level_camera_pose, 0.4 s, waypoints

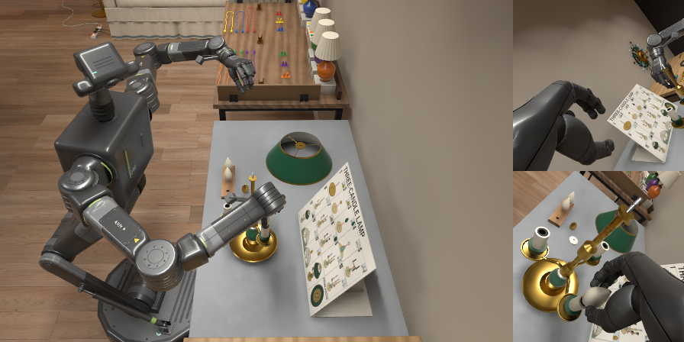R 24 958 807, 0 100 -1, 11 1 99, 25, tips 15 27 124, 24 67 125, 7 67 125, -10 40 65, -21 39 59. L -42 802 1288, 39 70 -59, -39 71 58, 40, tips 15 -19 125, 23 -74 126, 6 -74 125, -10 -40 66, -21 -39 60. Base. Camera 1197, 0 69 73, 100 0 0
R506740452500600499511501599025t500500500i500500500m500500500r500500500l500500500 L490701572539570441461571558040t500500500i500500500m500500500r500500500l500500500 B500500500

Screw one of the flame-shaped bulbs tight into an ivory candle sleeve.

R505740452500600499575501566009t501512497i499493498m499493497r500500495l501500496 L489700572r500499499l499500499
